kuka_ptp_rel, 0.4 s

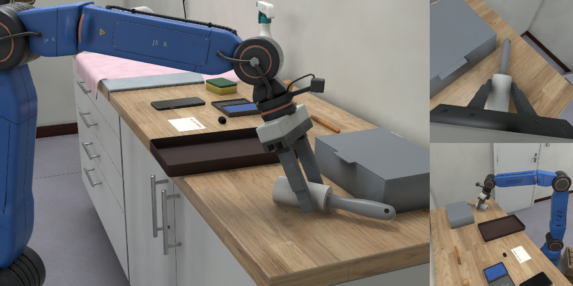R joints -11 4 94 -8 57 18, 953 29 24, 43 -4 -90, -8 -100 1, 55. Camera 1199 -973 499, -38 86 -34, 91 40 0

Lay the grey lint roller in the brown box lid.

PTP_REL {A1 -0.01, A2 0.07, A3 -0.11, A4 0.07, A5 0.11, A6 -0.02}
GRIP(40.5)
